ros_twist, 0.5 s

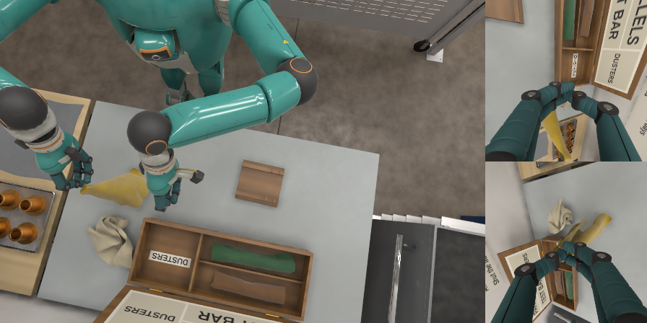R 572 -29 1168, 41 1 -91, -91 1 -41, 0, tips 0 -7 145, 12 2 147, -12 4 146. L 571 187 1167, 43 0 -90, 90 1 43, 0, tips 0 3 140, 12 4 142, -12 -4 146. Base. Camera 558 356 1804, -16 -3 -99, -20 98 0

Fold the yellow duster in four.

right_twist: {linear: {x: -0.005, y: 0.001, z: 0.032}, angular: {x: 0.19, y: 0.07, z: -0.47}}
right_gripper: {position: 0.000}
right_thumb: {thumb_x: 0.000, thumb_y: 0.000, thumb_z: 0.000}
right_index: {index_x: 0.000, index_y: 0.000, index_z: 0.000}
right_middle: {middle_x: 0.000, middle_y: 0.000, middle_z: 0.000}
left_twist: {linear: {x: -0.021, y: -0.018, z: -0.043}, angular: {x: -0.27, y: 0.02, z: 0.13}}
left_gripper: {position: 0.037}
left_thumb: {thumb_x: 0.000, thumb_y: 0.043, thumb_z: 0.004}
left_index: {index_x: 0.000, index_y: -0.040, index_z: 0.003}
left_middle: {middle_x: 0.000, middle_y: -0.041, middle_z: 0.003}
cmd_vel: {linear: {x: 0.000, y: 0.000}, angular: {z: 0.000}}
